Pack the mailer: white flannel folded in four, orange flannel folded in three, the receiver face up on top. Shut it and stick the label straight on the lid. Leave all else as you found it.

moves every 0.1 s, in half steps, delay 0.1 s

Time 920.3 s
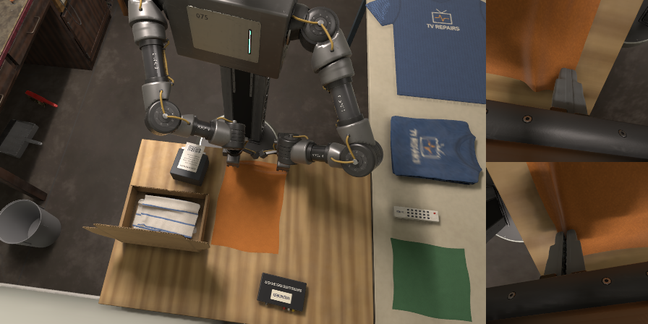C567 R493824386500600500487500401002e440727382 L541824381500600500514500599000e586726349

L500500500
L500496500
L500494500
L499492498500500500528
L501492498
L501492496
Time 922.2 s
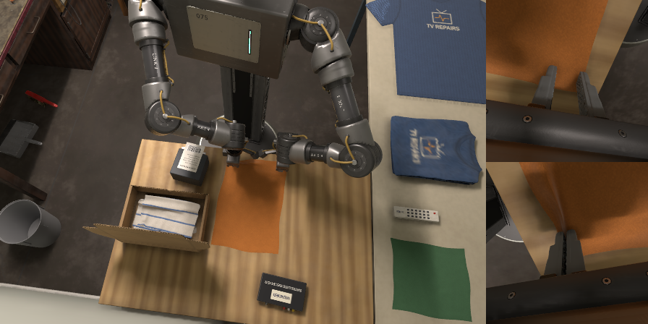C567 R493824386500600500487500401002e440727382 L540824381500600500514500599028e585726349

L500506500
L500506500500500500490
L500506500500500500490
L500506500500500500490
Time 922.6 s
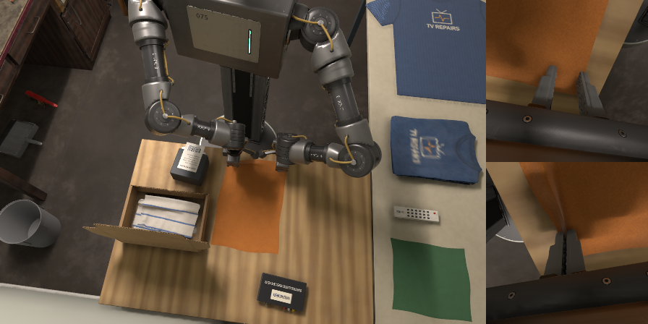C567 R493824386500600500487500401002e440727382 L540824382500600500514500599023e585726349

L500506500500500500490
L499506498500500500491
L499506498500500500491
hold
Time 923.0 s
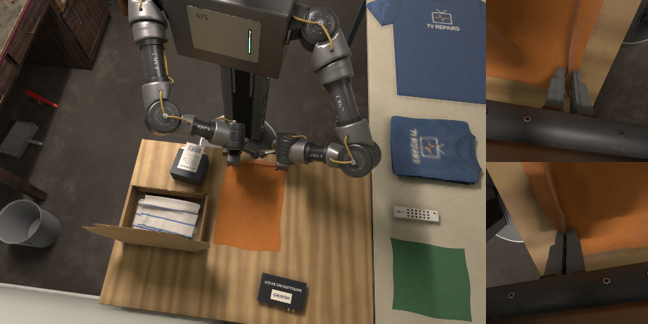C567 R493824386500600500487500401002e440727382 L540824382501600500514500599007e585726349

L501506498498500501495
hold
hold
hold
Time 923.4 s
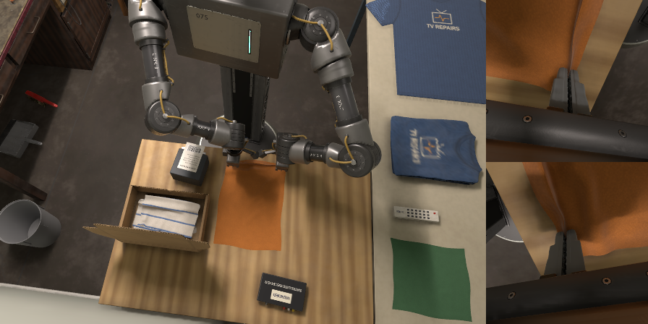C567 R493824386500600500487500401002e440727382 L540824382500600500514500599002e585726349

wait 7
R499498498 L501500498
R499490496 L501492496
R498476494 L502478493
R498462492 L502462491
R496446487 L500446485e498454478
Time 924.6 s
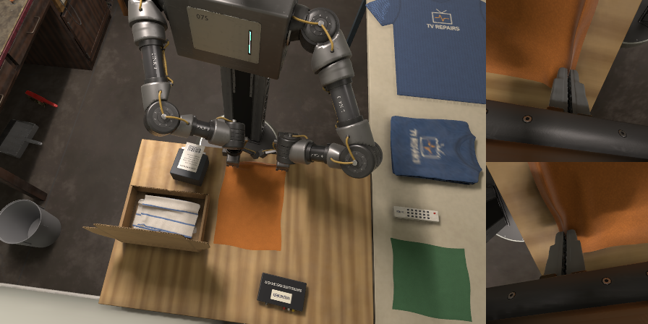C567 R493820385500600500487500401002e439725381 L540820380500600499514501599002e586723347

R496434478 L500432477e497442476
R495424468 L499422467e499428473
R494416458500500500500e493422475 L498416457e502418477
R494408450e495404474 L496408449
